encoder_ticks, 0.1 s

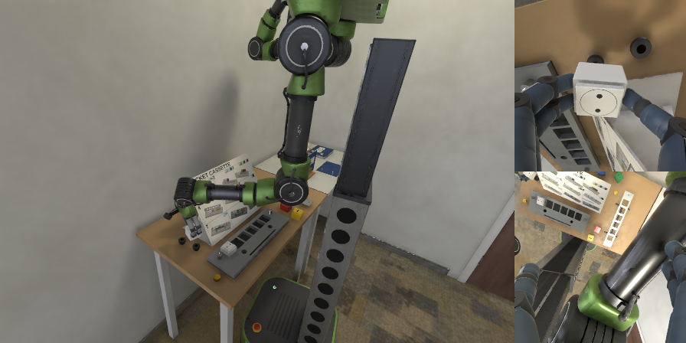R joints 20 83 137 -36 112 28, 258 -214 1630, 8 2 -100, 29 -96 0, 126, tips 0 -75 146, 12 74 147, -12 74 147. L joints 18 -9 94 36 -65 128, 427 256 909, -9 -12 -99, 88 -48 -2, 43, tips 0 29 144, 12 -31 146, -12 -31 146. Torso joints 834. Base. Camera -80 851 1568, 34 -82 -46, -91 -41 6
2281,2987,3605,1634,3323,2370,126,0,-75,146,12,74,147,-12,74,147,2247,1948,3114,2453,1308,3499,43,0,29,144,12,-31,146,-12,-31,146,834,0,0,2048

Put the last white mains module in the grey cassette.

2281,2986,3605,1633,3324,2370,126,0,-75,146,12,74,147,-12,74,147,2229,1847,3217,2390,1319,3583,29,0,0,133,12,-4,138,-12,-4,138,834,0,0,2048
